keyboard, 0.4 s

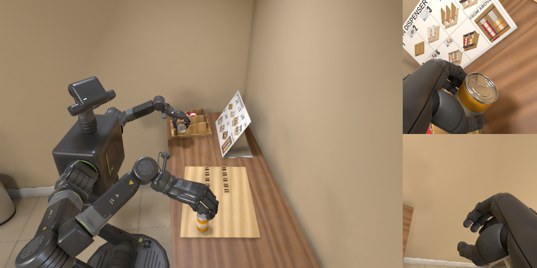R 21 646 547, 41 91 -9, 89 -42 -20, 24, tips 16 27 124, 21 67 125, 4 66 125, -13 67 121, -28 69 109. L -115 915 1432, 10 99 12, -98 12 -16, 46, tips 16 -17 124, 21 -77 125, 4 -78 126, -12 -78 122, -28 -73 109. Base. Camera 1843, 1 56 83, 100 -1 0

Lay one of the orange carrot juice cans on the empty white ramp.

L> d4 f7 w96 i7 q3 l3 x15
